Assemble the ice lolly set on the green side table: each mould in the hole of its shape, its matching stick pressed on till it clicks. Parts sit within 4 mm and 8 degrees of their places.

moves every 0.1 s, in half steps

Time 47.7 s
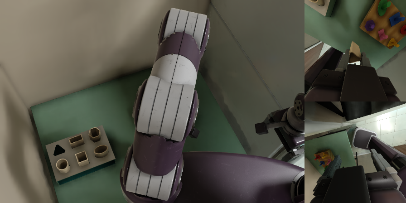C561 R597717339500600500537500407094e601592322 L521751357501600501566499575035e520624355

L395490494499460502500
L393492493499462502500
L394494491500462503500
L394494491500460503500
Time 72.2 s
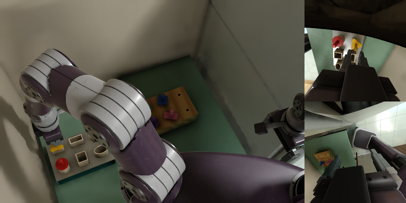C561 R597717339500600500537500407094e600591326 L441757355500600500461499592024e462637337

L599484532500524500500
L608498534498526499508
L609504535498526499500
L608506534501524498500
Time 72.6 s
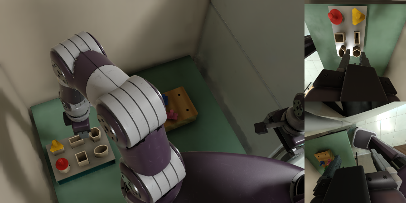C561 R597717339500600500537500407094e600591326 L463756363499600500479500598032e475632344

L609506533501526498500
L608504534501526498500
Re499500502 L609506535500526497500e575506530
L609506535500524497500
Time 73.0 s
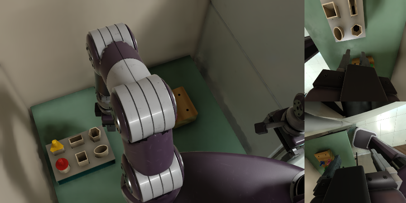C561 R597717339500600500537500407094e600591326 L485758370499600500497500600032e489633352

L609506535501524498500
L608506534501526498500
L608508534500526497500
L603510533500524497500
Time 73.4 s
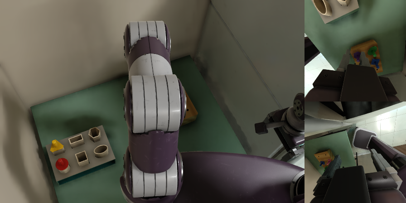C561 R597717339500600500537500407094e600591326 L507760377499600499515501599032e506635357

L583518523500520497500
L557522517503514497500
L530516508503508497500
L510506501501504498500
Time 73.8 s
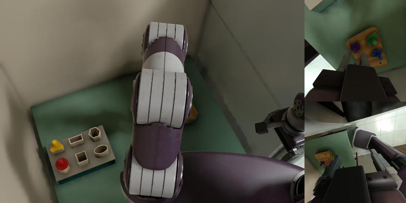C561 R597717339500600500537500407094e600591326 L517763381500600500523500597032e515639360

L501500498
hold
L501502498
L500524500
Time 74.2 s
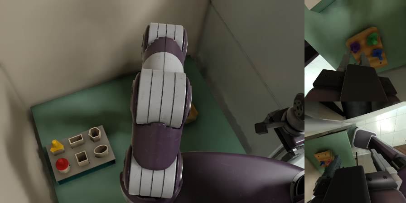C561 R597717339500600500537500407094e600591326 L517764381500600500524500597032e515639360

L500546500
L501550498
L501542498
L500524497
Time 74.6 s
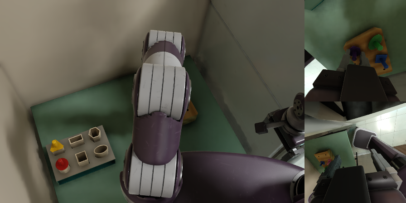C561 R597717339500600500537500407094e600591326 L517774381500600500524500597032e515649363

hold
hold
L501498498500500500468
hold
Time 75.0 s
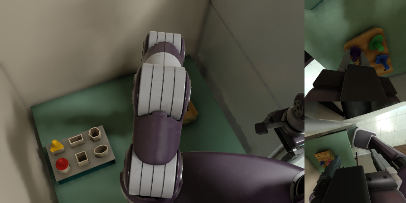C561 R597717339500600500537500407094e600591326 L517775381500600500524500597015e515650363

hold
hold
L500494497
L500478497501504498500
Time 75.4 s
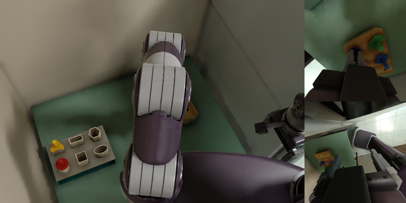C561 R597717339500600500537500407094e600591326 L517774381500600500524500597012e515649363

L498458499500508500500
L498440499500514500500
L495430496500520500500
L472428489500526500500
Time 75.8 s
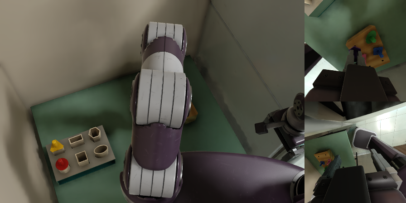C561 R597717339500600500537500407094e600591326 L516761380500600501535499594012e515639360

L443432483499528502500
L420450476499530502500
L407466473499532502500
Re499500502 L401476471499532502500e434480470
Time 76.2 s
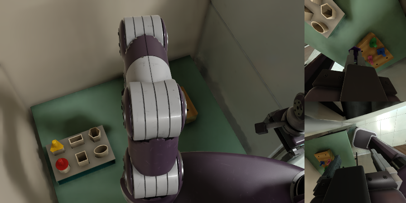C561 R597717339500600500537500407094e600591326 L499752376501600501555499583012e504628354

L400478470499530502500
L401480468499530502500
L403480469499530502500
L404484471497530503500
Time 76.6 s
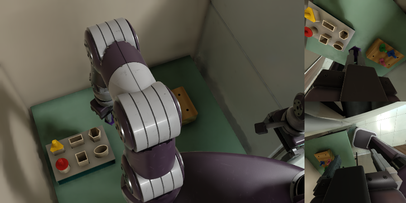C561 R597717339500600500537500407094e600591327 L479748370501600501572498569012e490625348

L408490472499528504500
L434504478500522503500
L462516486499514502500
L484514494499508502500
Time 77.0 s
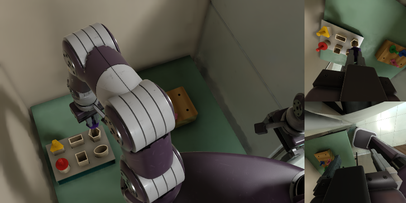C561 R597717339500600500537500407094e600591326 L466749367501600500581499558012e481626345

hold
L501500498
hold
L503502497
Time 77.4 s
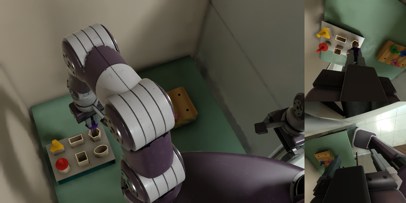C561 R597717339500600500537500407094e600591326 L466750367500600500582500558012e481627345

L501518498
L501538498
L503546497
L503544497
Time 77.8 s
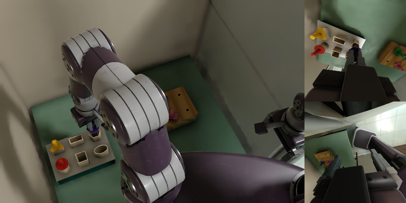C561 R597717339500600500537500407094e600591326 L466758366501600500582500558012e479633347

L501534498
L497526500
L499522502
L502522501
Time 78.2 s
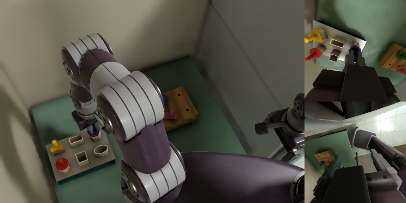C561 R597717339500600500537500407094e600591327 L466763367500600500582500558012e477639349

L502522501
L501520498500502500510
L501514498500502500504
L500508500
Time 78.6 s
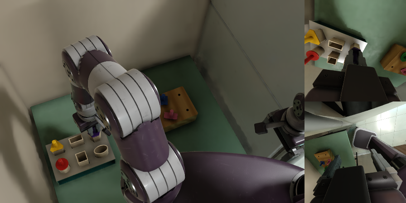C561 R597717339500600500537500407094e600591326 L466767367500600500582500557016e477642350

L501506498
L503512497
L503516497
L501520498
